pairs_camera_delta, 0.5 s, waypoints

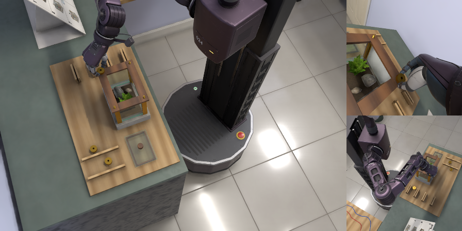R -242 -149 1192, -2 41 91, -70 64 -31, 10, tips 7 22 105, 17 52 106, 6 38 58, -8 34 53, -18 34 48. Base. Camera 2066, 2 -42 -91

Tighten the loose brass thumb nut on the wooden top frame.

position x=+0 y=+0 z=+0 grip=+7 thumb thumb_x=+6 thumb_y=-5 thumb_z=+0 index index_x=-5 index_y=+6 index_z=+0 middle middle_x=+0 middle_y=+0 middle_z=+0 ring ring_x=+0 ring_y=+0 ring_z=+0 little little_x=+0 little_y=+0 little_z=+0 | base forward=+0 left=+0 turn_left=+0.0
